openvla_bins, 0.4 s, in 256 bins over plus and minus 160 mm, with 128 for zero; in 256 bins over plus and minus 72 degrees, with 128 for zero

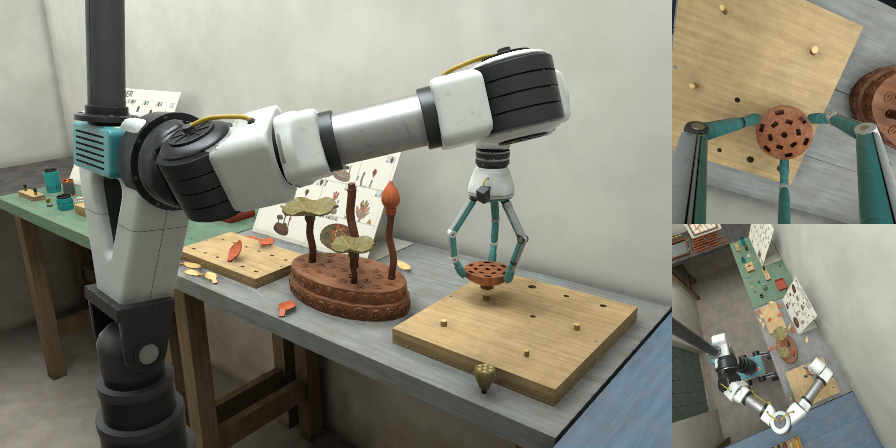R 288 87 1157, 4 95 31, -60 -23 77, 80, tips 0 -46 199, 40 24 199, -41 24 199. Base. Camera 543, -4 -95 -31

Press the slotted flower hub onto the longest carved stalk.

127 122 127 128 128 128 95 128 128 128 128 128 128 128 128 128 128 128 128
